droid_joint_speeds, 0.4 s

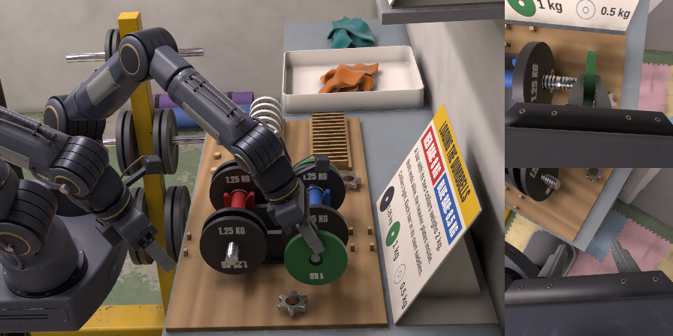R joints 5 -17 -17 121 -1 54 -60, 328 -320 1072, 36 26 -90, 57 -82 -1, 69. L joints -44 66 -9 58 -30 52 54, 593 -156 967, 44 -1 -90, 0 -100 1, 13. Torso joints 518. Base. Camera 607 -1432 1853, -8 87 -49, 100 6 -7

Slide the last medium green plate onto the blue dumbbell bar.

[0.00, 0.00, 0.00, 0.00, 0.00, 0.00, 0.00, 0.38, 0.08, -0.20, -0.04, 0.33, -0.03, -0.18, -0.04, 0.94, 0.000, 0.000, 0.000, 0.000]
